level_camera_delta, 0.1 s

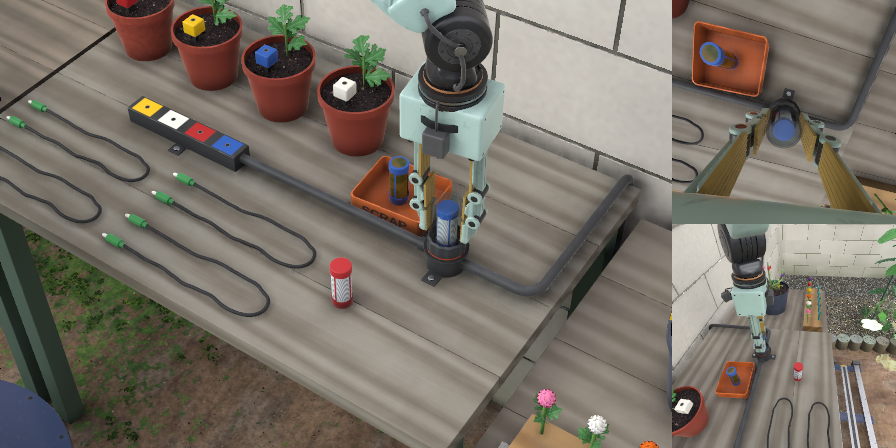R 119 1158 1150, 1 100 1, 88 -1 -47, 51. Camera 1254, -3 71 70, 100 4 0

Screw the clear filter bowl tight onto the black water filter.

R499501499499512501490
